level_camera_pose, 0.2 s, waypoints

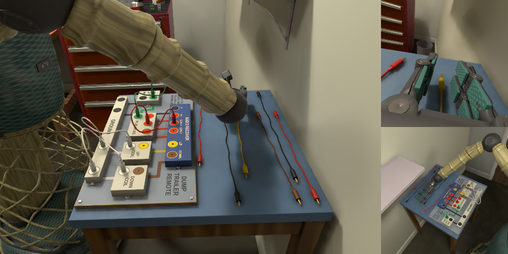R 130 448 819, 18 34 92, 98 0 -19, 36. Camera 493, -2 58 82, 100 3 0
R532612455518534592598500481036

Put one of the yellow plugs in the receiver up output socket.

hold
